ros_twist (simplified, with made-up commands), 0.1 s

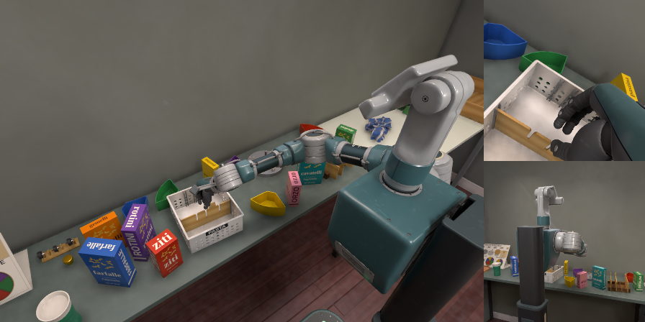R 545 222 121, 3 16 -99, 100 -4 2, 13, tips 15 33 125, 23 60 125, 7 61 125, -10 40 64, -21 39 59. Base. Camera -116 509 921, 63 -43 -65, -57 -82 -1

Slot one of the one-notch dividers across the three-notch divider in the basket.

twist: {linear: {x: 0.001, y: 0.002, z: 0.022}, angular: {x: 0.00, y: 0.00, z: 0.00}}
gripper: {position: 0.013}
thumb: {thumb_x: 0.000, thumb_y: 0.000, thumb_z: 0.000}
index: {index_x: 0.000, index_y: 0.000, index_z: 0.000}
middle: {middle_x: 0.000, middle_y: 0.000, middle_z: 0.000}
ring: {ring_x: 0.000, ring_y: 0.000, ring_z: 0.000}
little: {little_x: 0.000, little_y: 0.000, little_z: 0.000}
cmd_vel: {linear: {x: 0.000, y: 0.000}, angular: {z: 0.00}}
